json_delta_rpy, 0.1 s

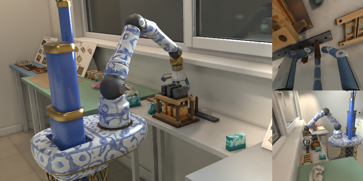R 574 126 90, 14 0 -99, 78 61 11, 26, tips 0 -21 147, 18 10 147, -19 11 147. Base. Camera -615 -1195 627, 53 80 -27, 82 -57 -5

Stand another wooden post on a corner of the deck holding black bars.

{"arm": {"grip": 0.12, "thumb": {"thumb_x": 0.0, "thumb_y": 1.5, "thumb_z": 0.0}, "index": {"index_x": -1.4, "index_y": -0.8, "index_z": 0.0}, "middle": {"middle_x": 1.2, "middle_y": -0.6, "middle_z": 0.0}}}
